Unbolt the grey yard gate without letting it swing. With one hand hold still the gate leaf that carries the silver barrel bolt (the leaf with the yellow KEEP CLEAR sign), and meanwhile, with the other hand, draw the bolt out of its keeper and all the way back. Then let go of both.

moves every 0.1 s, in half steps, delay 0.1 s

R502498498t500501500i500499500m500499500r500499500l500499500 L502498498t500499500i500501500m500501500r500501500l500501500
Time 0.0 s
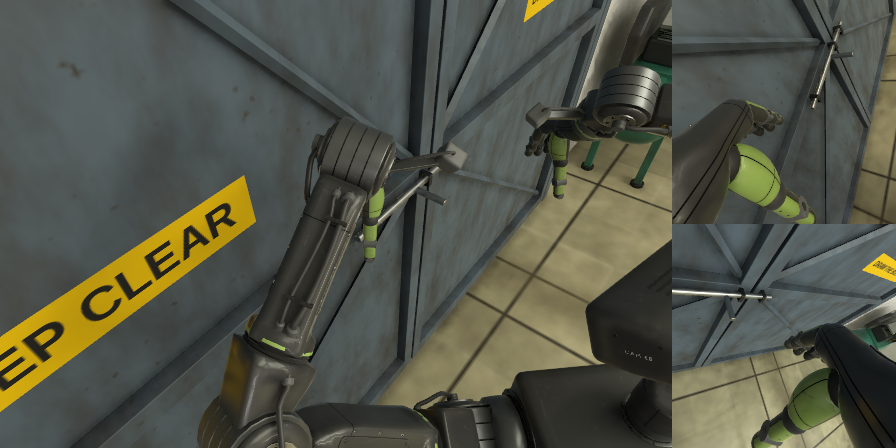C544 R584629413500600500492500600096t515488623i521606624m504606625r487607622l472604602e657597363 L505615371501600500508500400096t515512623i521394624m504394625r487393622l472396602e476613295

R501504506500502502500t500512501i500488501m500488500r500488500l500491505 L499500504504502501500t500496501i500505501m500505500r500505500l500503502
R499510516499506506500t500511501i500487501l500492504 L493506513511506504500i500505501
R496520530500512510500t500515501i500487501m500488500r500489500 L486514520521508508500t500496501i500503501m500501500r500504500l500503502
R494528542500516512500t500513500i500488500m500488500r500489500l501490504 L475520524529510508500m500502500
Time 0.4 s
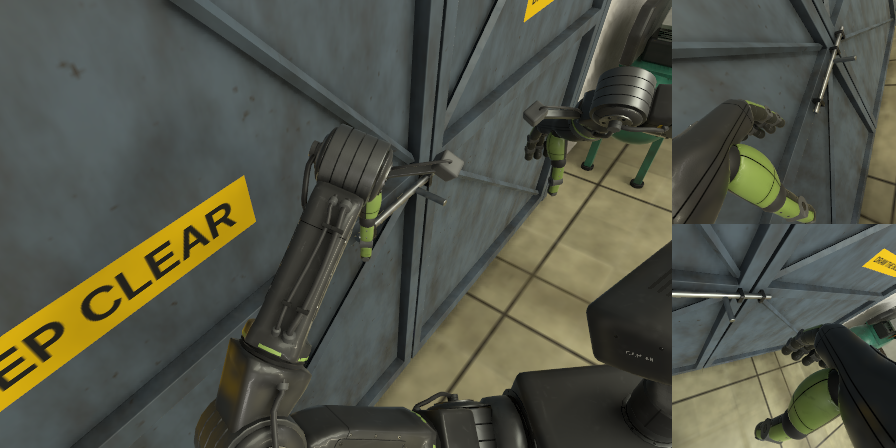C544 R583630416497600500496500600081t515498624i521594625m504596625r487596622l472596607e657598364 L504616373499600506505506400095t515509624i521399625m504398625r488398622l472398604e475615295

R492532549499516514500t500513500i500489500m500488500r500488500l500488502 L469524520533512509500r500501500
R492534551499518514500t500505500i500491500m500489500r500489500l500494501 L469528514535512509500
R493534547499518514500t500505500i500496500m500495500r500495500l500497500 L470532506535510507500
R493534547499518514500t500504500m500499500r500497500l500499500 L469534500534508505500
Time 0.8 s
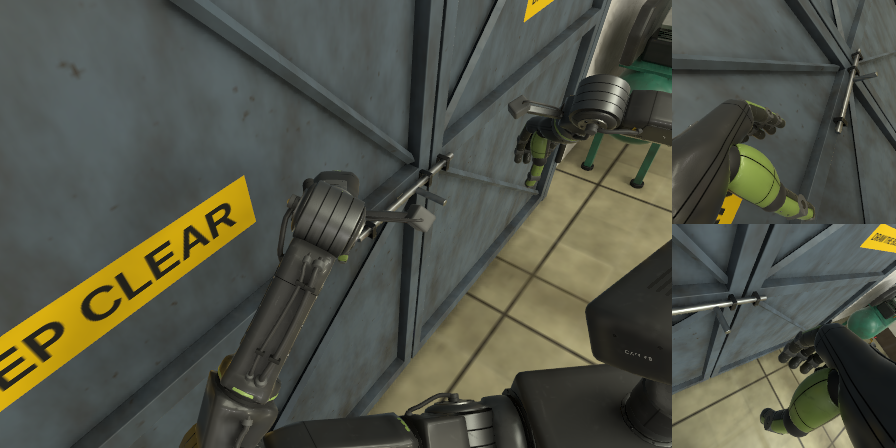C544 R580638426487599500509502600056t515511624i521581626m504582625r488583622l473585609e655601369 L496622378495595532496531405092t515507624i521399626m504399625r488399622l472400605e464632296

R491534545499518516500t501514498i500494499m500498499 L470534496531506506500
R491534543499516514500t500503500i500497500m500498500l500498500e484514517 L470534496529504506500e475652613
R491532543499516514500t500498500i500501500m500499500 L469536492530502504500e501650627
R491534545499518514500 L466542485530500502500e524646607
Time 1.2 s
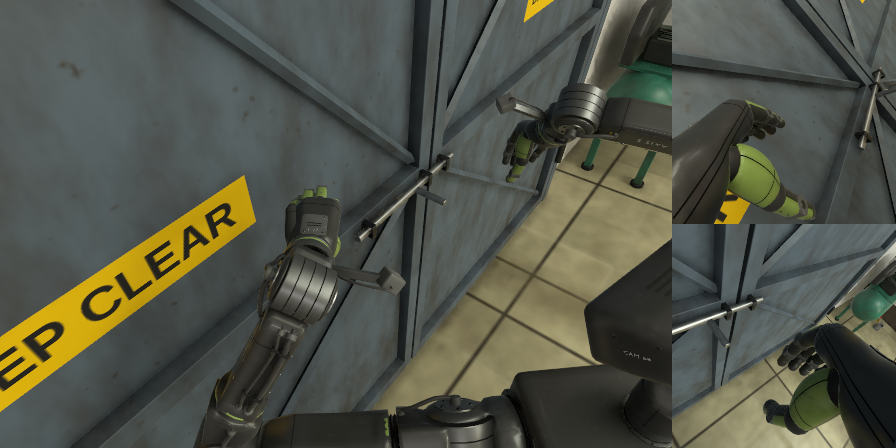C544 R578646437476597501521504598045t515519624i521577625m504580625r488581622l473583610e653605374 L488630379494583555491554416092t515507624i521399626m504400625r488399622l472400605e455664313

R491536543499518514500 L463548480530498502500e540636575
R490536541501518515500 L460554478530496502500e552632545
R486536540501518516500 L458558475530492502500e566628536
R486536540499518516500 L458562475531490500500
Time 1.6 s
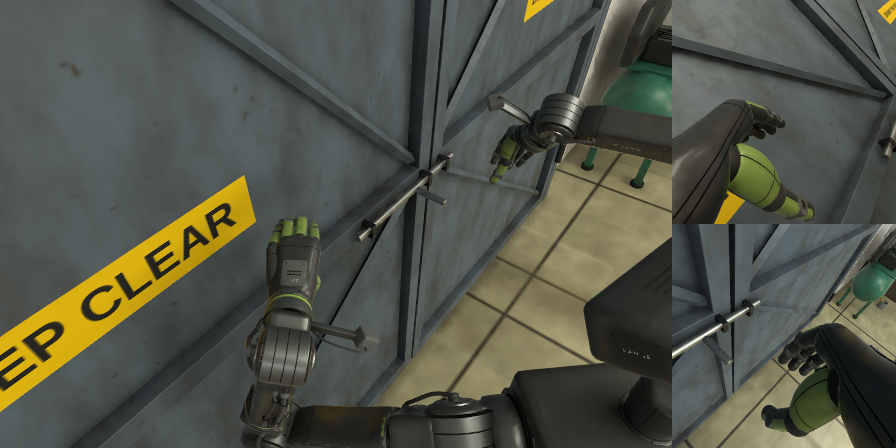C544 R574654447466594504534508594051t515514624i521580625m504580625r488581622l473583609e649609379 L479641376493567574493573433092t515507624i521399626m504400625r488399622l472400605e464695332

R486538540499518514500 L460564478529490500500
R485540542499518514500 L462568478528488502500
R484540540499518514500 L461574480528486502500
R483540535501518515500 L463580482528484502500e630574534
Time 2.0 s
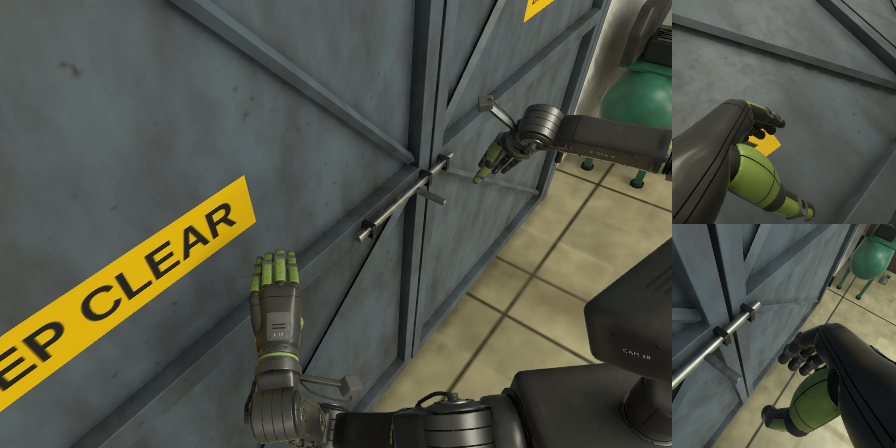C544 R570663457457590508545514588051t515514624i521580625m504580625r488581622l473583609e644615384 L470656373486548587498587451092t515507624i521399626m504400625r488399622l472400605e485719340

R481542533501518515500 L464582485528482502500e633556537
R479542533499518516500 L465586489528480502500e635538537
R478544528499518516500 L466590495528478502500e632520535
R476544526499518514500 L467596500528476502500e619496548
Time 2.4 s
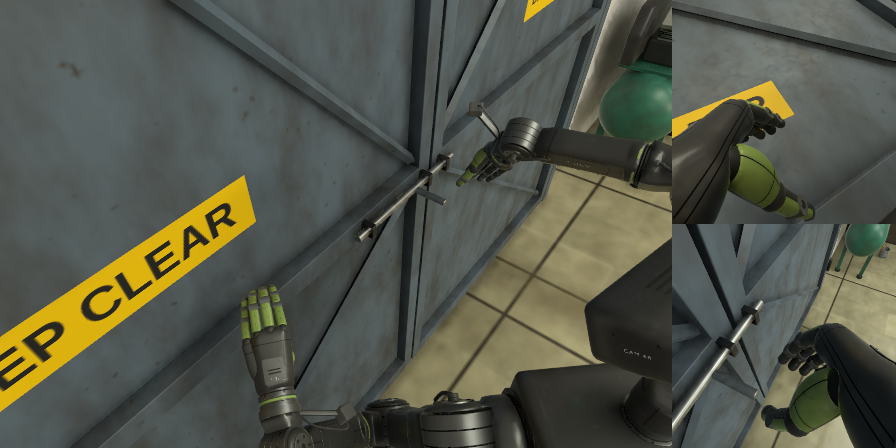C544 R565672465448584514555520581051t515514624i521580625m504580625r488581622l473583609e638623389 L462674371474528592503596472092t515507624i521399626m504400625r488399622l472400605e514732348

R476542520500516512500e472540517 L473592503524476501500e589472567
R479532512500514510500e482540517 L482572507518482502500e553462564
R489520506500510508500e491530513 L491546506510488502500e526470542
R496506499 L498518502504494503500e509486518
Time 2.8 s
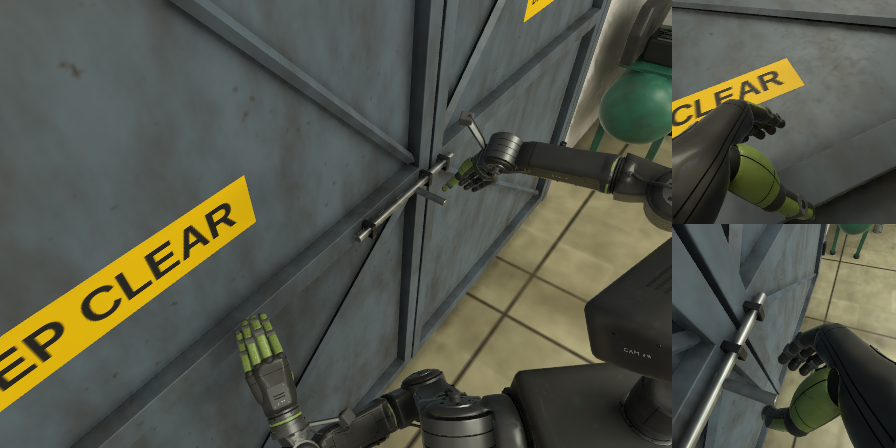C544 R559681470443580520562526574051t515514624i521580625m504580625r488581622l473583609e632631393 L456692372460511591505599490092t515507624i521399626m504400625r488399622l472400605e534728360

L501502496
hold
R503498496
hold
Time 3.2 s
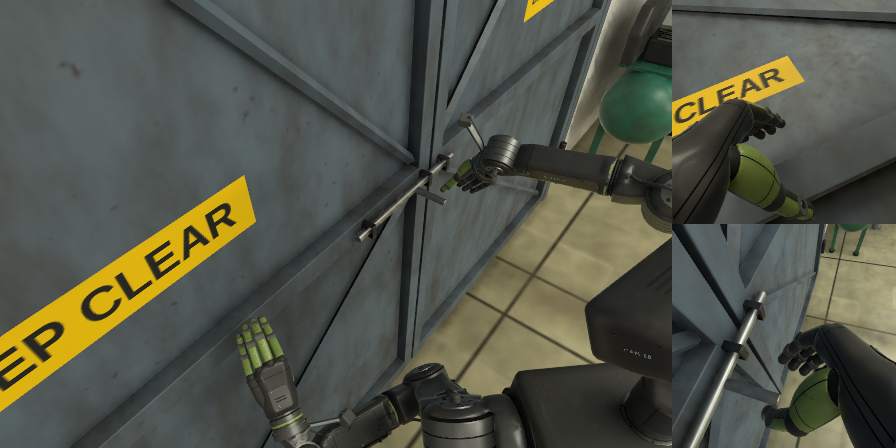C544 R559681470442579521562526574051t515514624i521580625m504580625r488581622l473583609e632632393 L456693372458510590504600491092t515507624i521399626m504400625r488399622l472400605e536726362

hold
R505498497 L504494499
hold
R505496497
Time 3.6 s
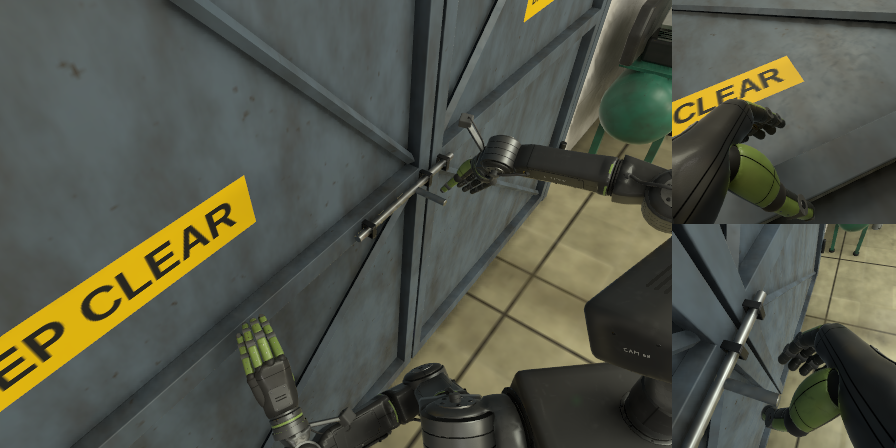C544 R559681470442579520562526574051t515514624i521580625m504580625r488581622l473583609e632632393 L456693372458510590504599491092t515507624i521399626m504400625r488399622l472400605e536726362

hold
hold
R483524505t500505500i500495500m500495500r500495500l500496500e482532511 L476502518t500495500i500504500m500505500r500505500l500504502e475478525
R465548511t500512500i500488500m500488500r500488500l500489500e464560517 L452506537498500500500t500488500i500511500m500512500r500512500l501510504e455460544
R463552513500502498500i500488500m500488500r500488500l500489500e459564512 L447506540498502500500t500488500i500511500m500512500r500512500l501510504e457468532
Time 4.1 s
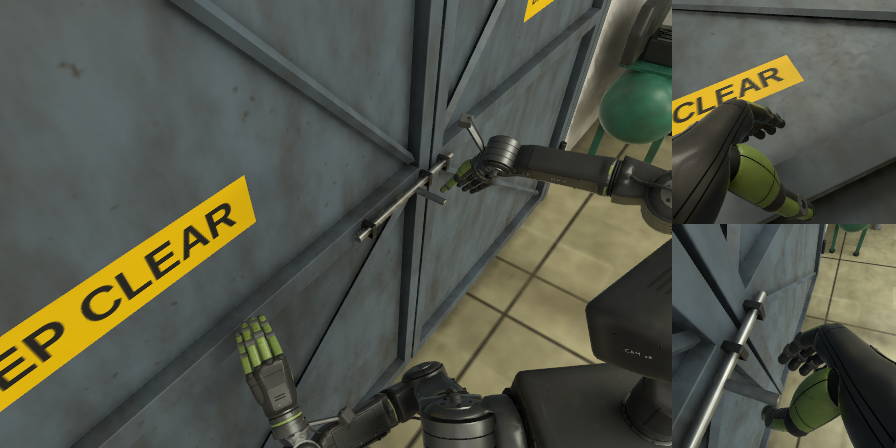C544 R558683470442579521562526574050t515514624i521580625m504580625r488580622l473582609e631634394 L454693374458510590504600491090t515506625i521400626m504400625r488400622l472401605e534724365

R472542509t500510500i500488500m500488500r500488500l500490500e464552507 L459504533t500489500i500510500m500512500r500512500l500510503
R481528504502502500500t500509500i500487500m500488500r500487500l500489500e473540503 L471500521t500489500i500510500m500512500r500512500l500507501
R490518500t500509500i500491500m500489500r500489500l500488500e479530502 L483498513t500501500i500510500m500510500r500510500l500505500
R496508499t500509500i500494500m500495500r500494500l500494500 L493496507i500508500m500505500r500505500l500504500
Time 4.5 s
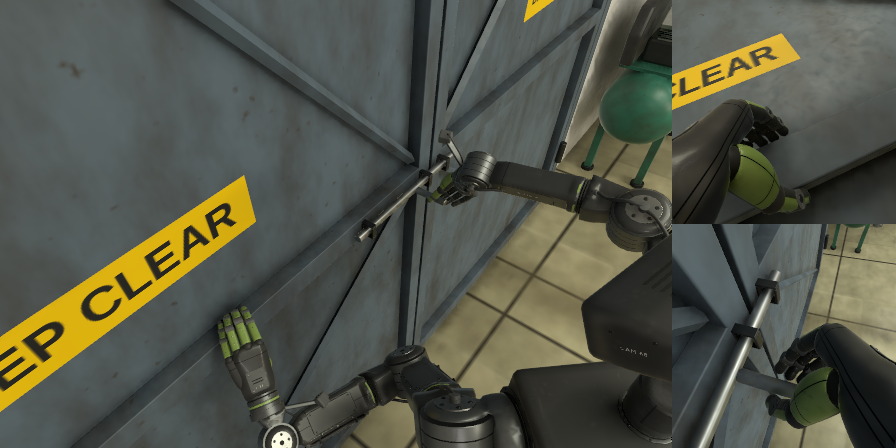C544 R550693473443580521563526573022t515527624i521564626m504564625r487565622l472568610e623646396 L444695382459511591504599490063t516493625i521414626m504416625r488416622l472414610e526720369

Rt500499500r500495500l500493500 Lm500501500r500503500l500504500
Rt501513495i499490496m500498498r500496500l500495500 Lt500490500i500503499m500501500r500503500l500507500
R502500498t503526488i499483492m500493496 Lt501472497i500511498m500506499r500503500
Rt504531486i499482492m500493496 Lt502457491i499519496m500511497r500503500
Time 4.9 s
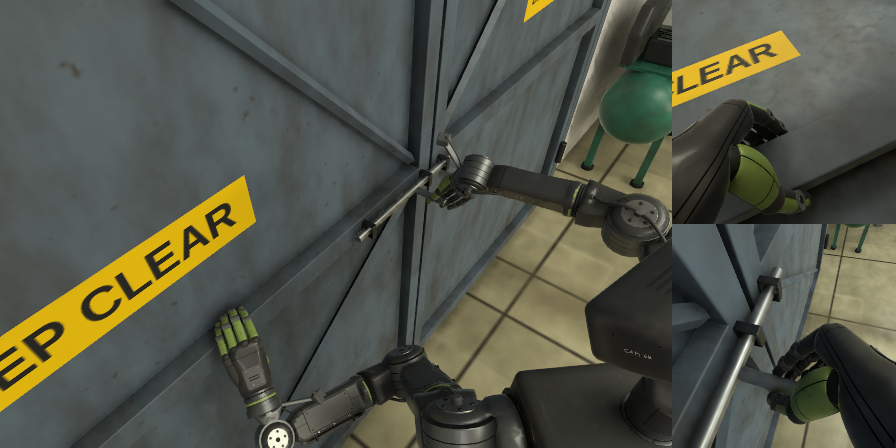C544 R550694473443579522563525573013t515531624i521559626m504558625r487556622l472558610e622648396 L443695383459510591504599490059t516495625i521421626m504421625r488422622l473420609e525720369

Lt503455489i499522495m500512497r500506499
R503496496t504532485i499479491m501494497 Lt503455488i499524494m500515496r500507499l500503500
R496496489t504528487i499480492m501495498 Lt503458490i500523495m500514497
R484498476t503523490i499483493m501496498e494510501 Lt502462492i500521496m500513497r500506499l500502500
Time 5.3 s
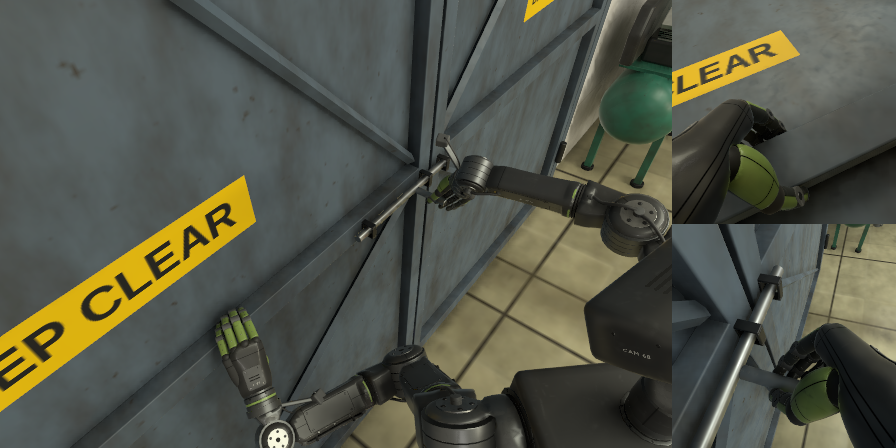C544 R549695473443579522563525573009t515534623i521560625m504556624r488554622l472556610e622648396 L443695383459510591504599490054t516491625i521422625m504422625r488422621l472423609e526720369

R469498459t502521492e494518501 Lt502467494i500517497m501511498
R456498444t502520492i498480492m500494497e488520500 Lt501472496i500514498m501509499r500504500
R451498439i498479492m500493497e482524498 Lt501476496i500512498m500508498
R451498439e476524497 L500498500500500498500t500478497i500511498m500508498
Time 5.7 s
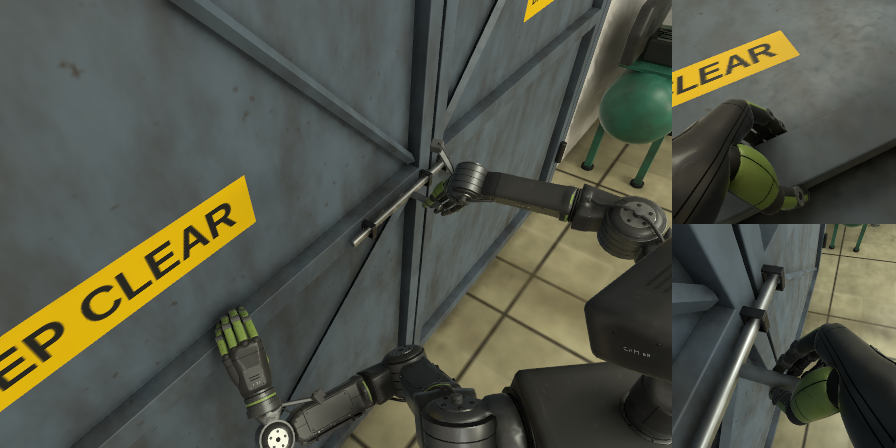C544 R545695467444579523564525573009t516536623i521562626m505558624r488554622l472556610e621650396 L443695383459510591504599490055t516492625i521422625m504422625r488423621l472424609e525720369

R456498446e475512493 Lt500479498m500507499
R461498451e477504491 Lt500476498i500512499m500507499
R466498456 Lt501473496i500513498m500508498
R471498464 Lt501470496i499514498m500509498
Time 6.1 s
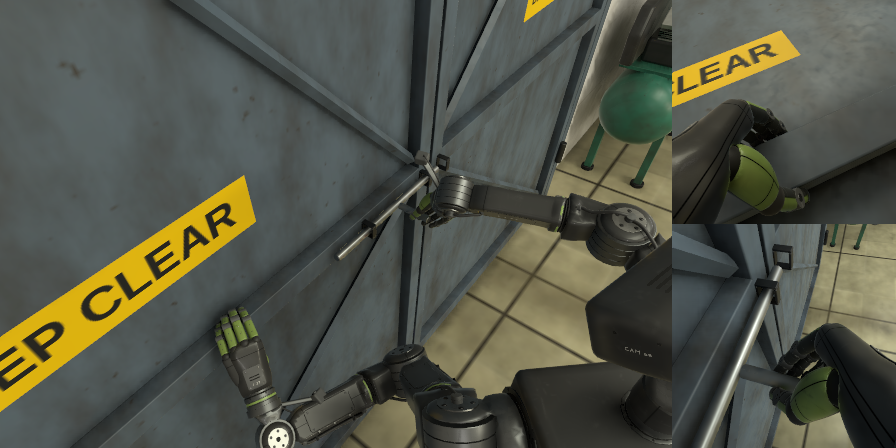C544 R536695457444579523564525573009t515535623i521561626m504558624r488554622l472556610e617653395 L443695383459510591504599491055t515493624i521422625m504422625r488423621l472424609e525720369

R477498471t502519492i499480492m500494497 Lr500504499
R485498481500498502500
R495498493t502518493 L502498498
R504498501 L503498496
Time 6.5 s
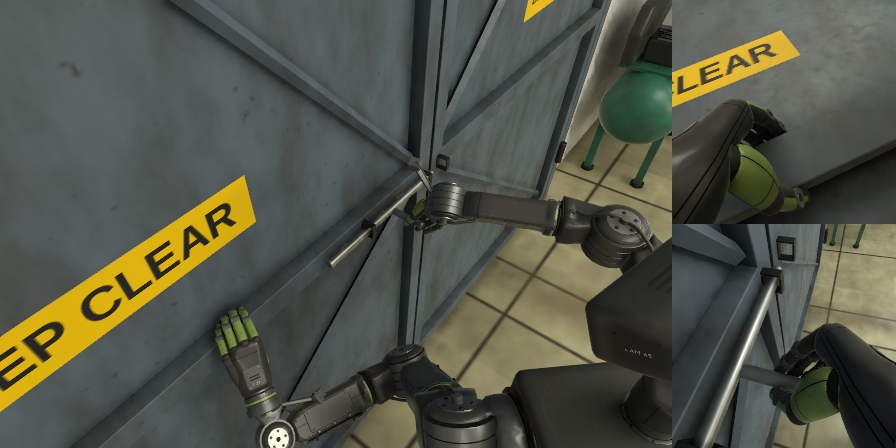C544 R533695453444579523564525572009t515536623i520562626m504558624r488554622l472556610e615652394 L443695383459510591504599491055t515492624i520422625m504422625r488423621l472424609e525720369

R506498501
R504498501t503520492 L503498496
Rt503514495i501485495m500497498
Rt503513496i501486496m500498499
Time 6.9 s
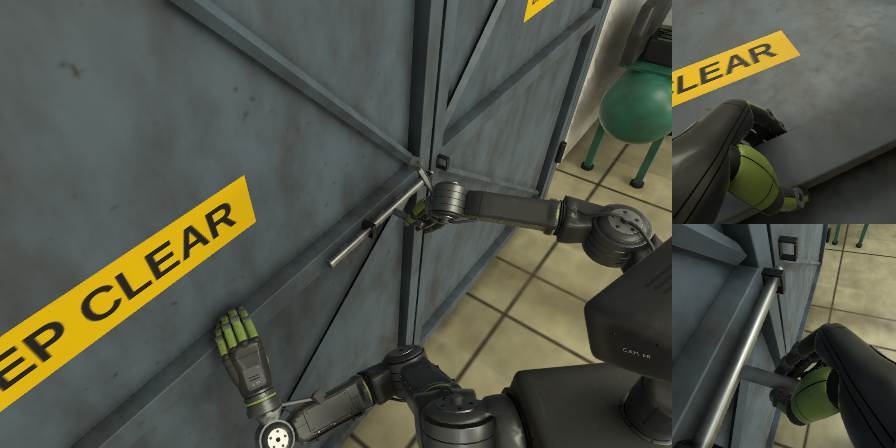C544 R533695454443579522563525573009t514534623i519560625m504556624r488554622l472556610e616652395 L443695383459510591504599490055t515492624i520422625m504422625r487423621l472424609e525720369

Rt502511497i501489497 Lt501478498i500511499m500507499r500503500
Rt500504499i499496499m500499500 Lt500493500i500504500m500502500r500501500
Rt499500500i498502500m500501500r500501500l500501500 Lt500501500i500499500m500499500r500499500l500499500
Rt500498499i498504499m500503500r500504500l500504500 Lt500503500i500497500m500497500r500497500l500496500
Rt500496500i499505500m500505500r500506500l500506500 Lt500505500i500495500m500495500r500495500
Rt501484500i500517499m500517500r500519500l500521500 Lt500513499i500482499m500483499r500482500l500480497
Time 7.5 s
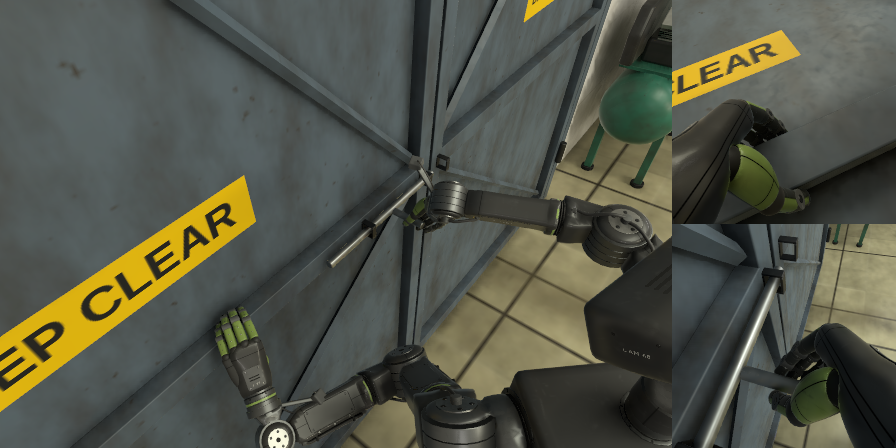C544 R533695454443579522563526573014t514531623i519562625m504559624r488557622l472558610e616652395 L443695383459511591504599490060t515495624i521420626m504420626r487421621l472422609e526720369

Rt501486501i501514500m500517501r500516500 Lt500509500i500484500r500483500
Rt501490501i502509500l499514499 Lt500504500i500490500m500489500r500484500l500487497
Rr500507500l501505499 Lt500498500m500497500r500490499
hold
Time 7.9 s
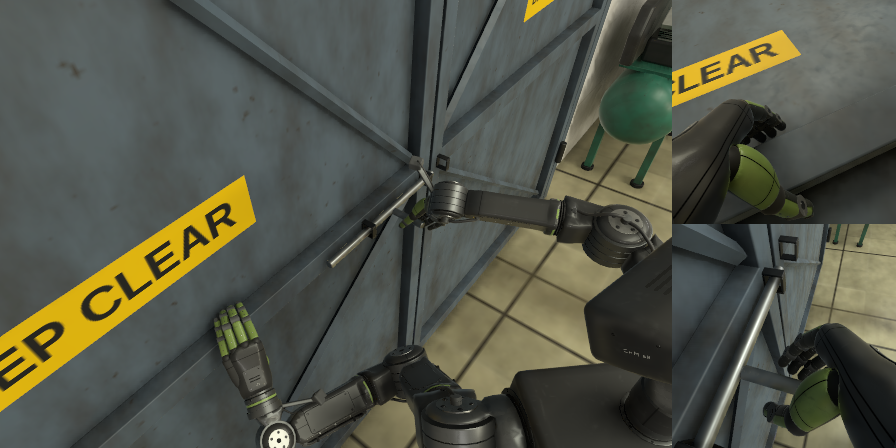C544 R533695454443579522563526573044t515517624i520576625m504576625r487573622l471578609e616653395 L443695383459511591505599490085t515504624i521404626m504404625r488403622l472404606e526720369

hold
Lr499499500
R505494497 L505496497r499500500
R516480491 L517496485r499501500
R530460484 L535498470r500503500e515504497
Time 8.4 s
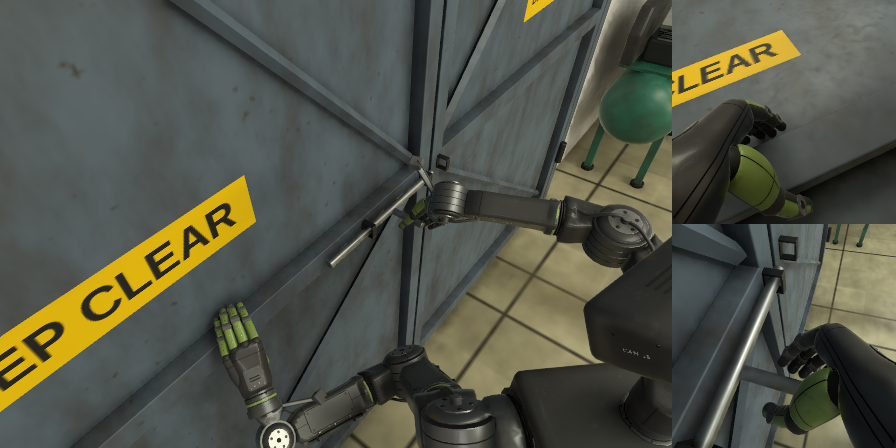C544 R533695454443579522563526573044t515517625i521576625m504576625r487577622l473579609e616652395 L443695383459511591505599490083t515502624i521404626m504404625r488399621l472404606e526720369

R547440471 L556496452r500504501e514490511
R557424458 L571496439e505472527
R559422449 L576496436e495470527
R556426446 L574498437r500501500e496486511
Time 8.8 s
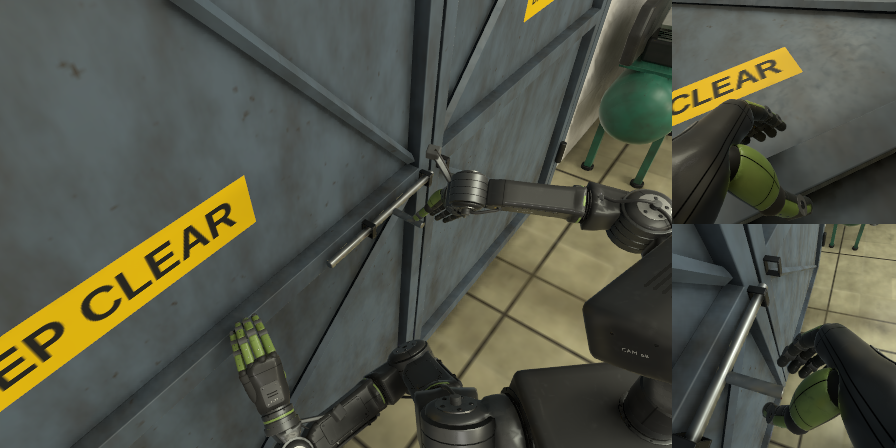C544 R542683448443579522563525573044t515517625i521576625m504576625r487577622l473579609e627645397 L454695373459511590505599490083t515502624i521404626m504404625r487403622l472404606e529717372

R544442452 L559498449e496498501
R530458463 L542498464e499504496
R516480481 L522498482e499504496
R507492493
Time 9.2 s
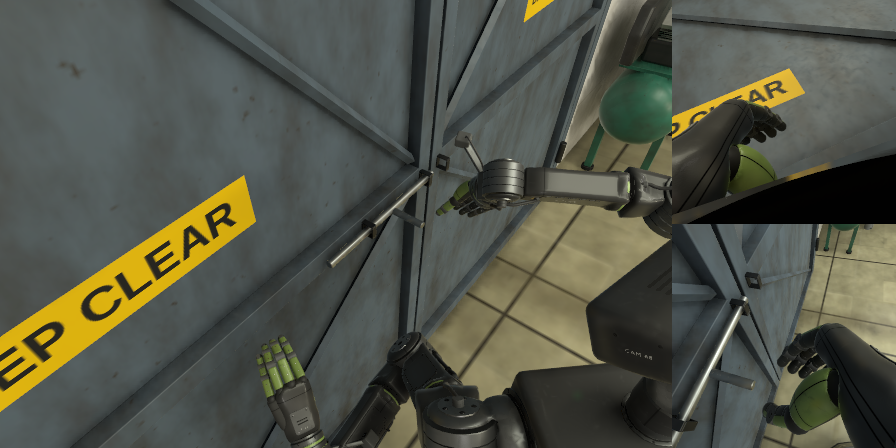C544 R551670438443579522563525573044t515517625i521576625m504576625r487577622l473579609e638637396 L467695362458511590505599490083t515502624i521404626m504404625r487404622l472404606e528716373

L502498498
hold
hold
hold
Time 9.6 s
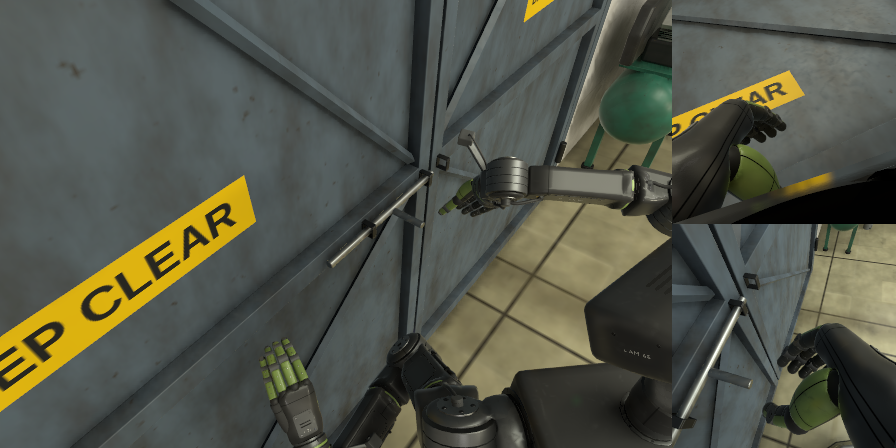C544 R552670438443579522563525573044t515517625i521576625m504576625r487577622l473579609e638636396 L468695362459511591505599490083t515502624i521404626m504404625r487404622l472404606e528716373

L503498496
R501496496 L503498496
L503498496
hold
hold
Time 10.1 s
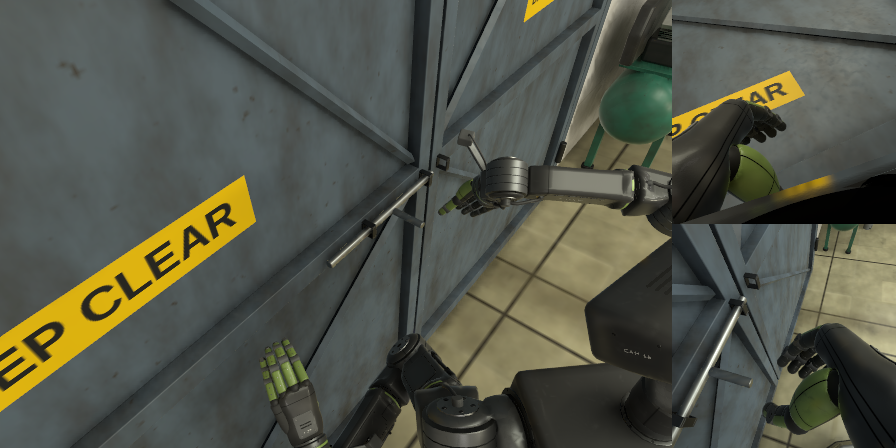C544 R552669437443579522563525573044t515517625i521576625m504576625r487577622l473579609e638636396 L468695361459511591505599490083t515502624i521404626m504404625r487404622l472404606e528716373

hold
hold
hold
hold
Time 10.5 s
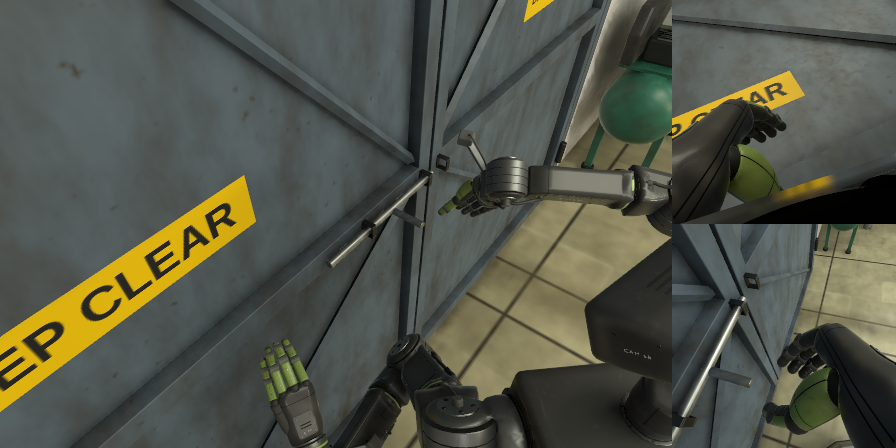C544 R552669437443579522563525573044t515517625i521576625m504576625r487577622l473579609e638636396 L468695361459511591505599490083t515502624i521404626m504404625r487404622l472404606e528716373

hold
hold
hold
hold
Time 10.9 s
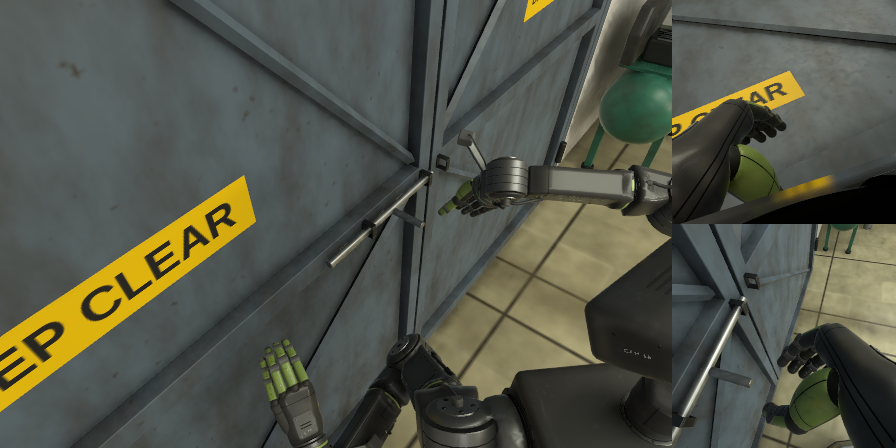C544 R552669437443579522563525573044t515517625i521576625m504576625r487577622l473579609e638636396 L468695361459511591505599490083t515502624i521404626m504404625r487404622l472404606e528716373

done
